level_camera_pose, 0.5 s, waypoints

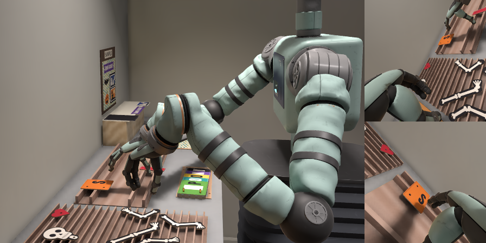R -149 442 1121, -4 100 3, -99 -5 11, 81, tips 13 -18 99, 18 97 100, 3 98 101. L -74 346 789, 0 100 0, 86 0 -50, 32, tips 13 -17 104, 20 -62 105, 6 -62 105. Base. Camera 505, 1 25 97, 100 -2 0
R463611530496600503401495511081t500500500i500500500m500500500 L482587447500600500586500450032t500500500i500500500m500500500 B500500500

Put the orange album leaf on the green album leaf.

R440611528494600500401494508081 L481587447
